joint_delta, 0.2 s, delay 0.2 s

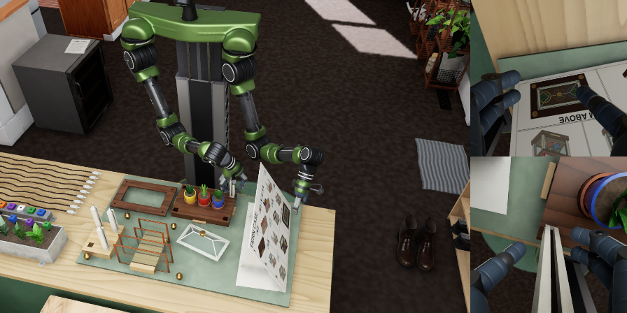R joints -52 27 89 34 -93 129, 382 264 925, -1 1 -100, 37 -93 -1, 47, tips 0 -33 145, 12 31 147, -12 31 147. L joints 51 18 107 37 -103 131, 436 559 947, 0 0 -100, 97 -24 0, 59, tips 0 39 145, 12 -38 147, -12 -38 147. Torso joints 600. Base. Camera 1598 513 2301, -71 -14 -69, -21 98 1

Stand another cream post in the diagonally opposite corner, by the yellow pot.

R503541550506426552501t500500500i500500500m500500500 L500499501500500500501t500499500i500500500m500500500 B500500500
